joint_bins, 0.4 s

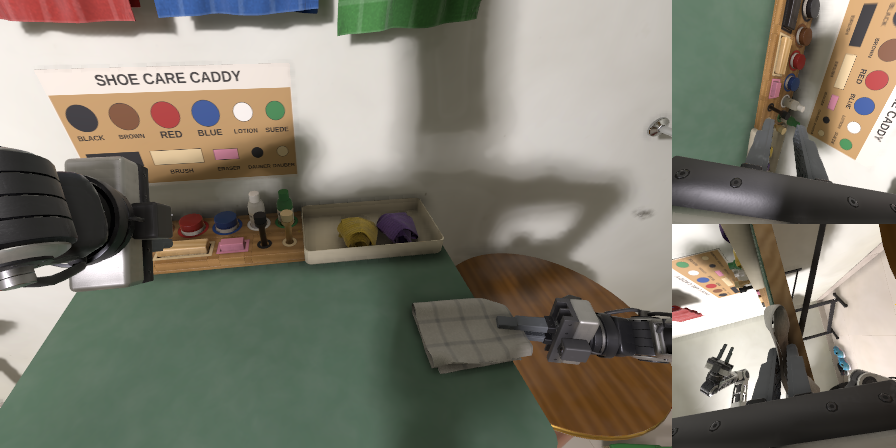R joints 59 63 -120 55 27 81 -54, 413 -361 784, 38 91 -14, -6 -13 -99, 9. L joints 78 46 -71 134 -138 94 -14, 464 140 1027, 76 -3 -64, 64 -3 77, 24. Torso joints 378. Base. Head -10 37. Camera 126 -15 1265, 79 -14 -60, -17 -98 0

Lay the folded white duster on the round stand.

129 129 128 130 127 126 128 9 128 128 128 128 128 128 128 56 128 128 128 128 128 128
